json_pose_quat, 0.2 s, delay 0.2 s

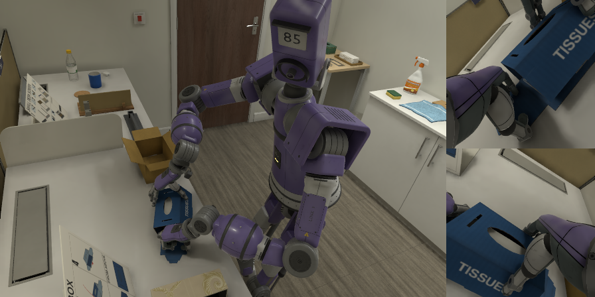R 405 -80 898, -22 5 -97, 95 -20 -23, 96, tips 15 -11 123, 21 109 123, 4 107 126, -12 105 122. L 418 85 832, 0 -1 -100, -85 53 -1, 27, tips 16 -18 107, 16 -76 107, 6 -43 74, -10 -40 66. Base. Camera 539 805 1769, -28 -77 -57, -95 29 8
{"right": {"position": [0.405, -0.080, 0.898], "rotation": [0.089, -0.770, -0.628, 0.071], "gripper": 0.096, "thumb": [0.015, -0.011, 0.123], "index": [0.021, 0.109, 0.123], "middle": [0.004, 0.107, 0.126], "ring": [-0.012, 0.105, 0.122]}, "left": {"position": [0.418, 0.085, 0.832], "rotation": [0.001, 0.487, -0.874, 0.006], "gripper": 0.027, "thumb": [0.016, -0.018, 0.107], "index": [0.016, -0.076, 0.107], "middle": [0.006, -0.043, 0.074], "ring": [-0.010, -0.040, 0.066]}, "base": [0.000, 0.000, 0.000]}

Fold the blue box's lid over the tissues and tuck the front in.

{"right": {"position": [0.392, -0.078, 0.894], "rotation": [0.029, -0.775, -0.631, 0.021], "gripper": 0.082, "thumb": [0.015, 0.002, 0.126], "index": [0.021, 0.104, 0.125], "middle": [0.004, 0.105, 0.126], "ring": [-0.012, 0.101, 0.122]}, "left": {"position": [0.416, 0.087, 0.825], "rotation": [0.004, 0.486, -0.874, 0.000], "gripper": 0.029, "thumb": [0.015, -0.017, 0.108], "index": [0.015, -0.079, 0.109], "ring": [-0.010, -0.041, 0.066]}}
